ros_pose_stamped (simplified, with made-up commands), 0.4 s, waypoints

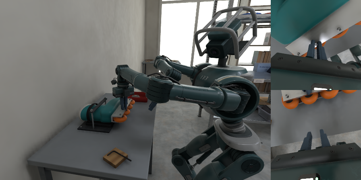R 380 98 108, 50 -1 -86, 0 -100 1, 26. L 534 100 96, 0 0 -100, -74 -67 0, 9. Base. Camera 330 831 438, 18 -94 -30, -98 -18 -1
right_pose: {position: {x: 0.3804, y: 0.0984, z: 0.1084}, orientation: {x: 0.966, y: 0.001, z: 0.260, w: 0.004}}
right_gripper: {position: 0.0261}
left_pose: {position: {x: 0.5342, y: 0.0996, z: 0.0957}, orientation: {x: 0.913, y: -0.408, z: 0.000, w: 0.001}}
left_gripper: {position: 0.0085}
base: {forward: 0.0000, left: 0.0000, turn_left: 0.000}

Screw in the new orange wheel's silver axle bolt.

right_pose: {position: {x: 0.3805, y: 0.0983, z: 0.1084}, orientation: {x: 0.966, y: 0.001, z: 0.260, w: 0.004}}
left_pose: {position: {x: 0.5355, y: 0.0991, z: 0.0966}, orientation: {x: 0.645, y: -0.765, z: 0.005, w: -0.001}}
left_gripper: {position: 0.0000}
base: {forward: 0.0000, left: -0.0001, turn_left: 0.000}
